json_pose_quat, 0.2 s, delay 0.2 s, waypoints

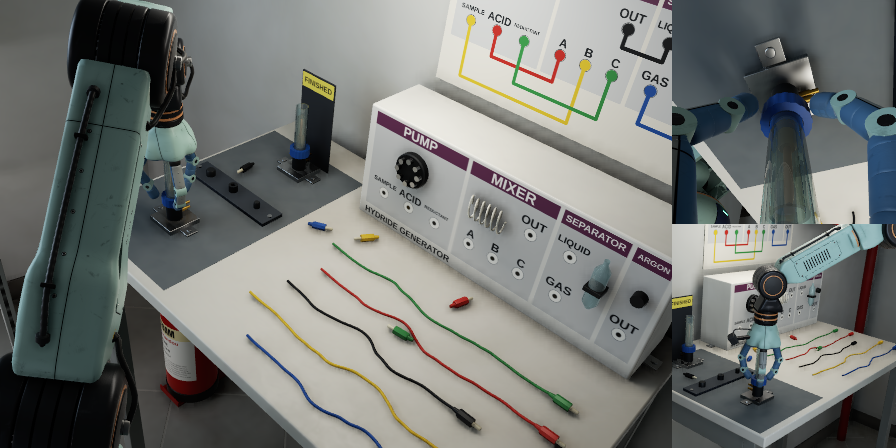R 272 500 922, 1 0 -100, 82 -57 1, 45, tips 0 -31 146, 26 16 147, -26 16 146. Base. Camera -63 -459 1641, 47 64 -61, 84 -53 8
{"arm": {"position": [0.272, 0.500, 0.922], "rotation": [0.001, 0.887, 0.462, 0.005], "gripper": 0.045, "thumb": [0.000, -0.031, 0.146], "index": [0.026, 0.016, 0.147], "middle": [-0.026, 0.016, 0.146]}, "base": [0.000, 0.000, 0.000]}

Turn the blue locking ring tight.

{"arm": {"position": [0.272, 0.499, 0.922], "rotation": [0.003, 0.595, 0.803, 0.002], "gripper": 0.046, "thumb": [0.000, -0.032, 0.147], "index": [0.027, 0.016, 0.147], "middle": [-0.028, 0.016, 0.147]}}
